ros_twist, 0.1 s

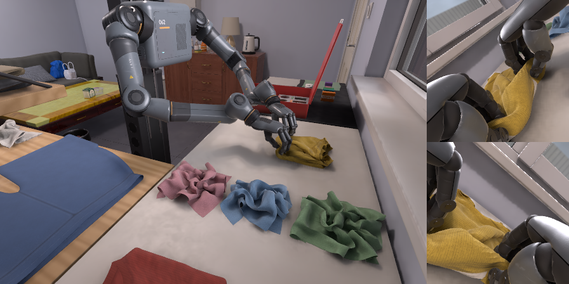R 665 -96 785, 37 2 -93, 93 7 37, 1, tips 18 45 120, 25 62 125, 6 63 125, -13 57 122. L 643 24 783, 31 -21 -93, -79 48 -38, 2, tips 19 -43 120, 25 -62 125, 6 -61 124, -13 -55 121. Base. Camera 840 -844 1199, -46 75 -47, 85 52 0

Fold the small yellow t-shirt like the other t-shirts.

right_twist: {linear: {x: 0.018, y: -0.003, z: 0.079}, angular: {x: 0.00, y: 0.00, z: 0.00}}
right_gripper: {position: 0.000}
right_thumb: {thumb_x: 0.000, thumb_y: 0.000, thumb_z: 0.000}
right_index: {index_x: 0.000, index_y: 0.000, index_z: 0.000}
right_middle: {middle_x: 0.000, middle_y: 0.000, middle_z: 0.000}
right_ring: {ring_x: 0.000, ring_y: 0.000, ring_z: 0.000}
left_twist: {linear: {x: 0.027, y: 0.015, z: 0.077}, angular: {x: 0.09, y: 0.06, z: 0.07}}
left_gripper: {position: 0.000}
left_thumb: {thumb_x: 0.000, thumb_y: 0.000, thumb_z: 0.000}
left_index: {index_x: 0.000, index_y: 0.000, index_z: 0.000}
left_middle: {middle_x: 0.000, middle_y: 0.000, middle_z: 0.000}
left_ring: {ring_x: 0.000, ring_y: 0.000, ring_z: 0.000}
cmd_vel: {linear: {x: 0.000, y: 0.000}, angular: {z: 0.00}}
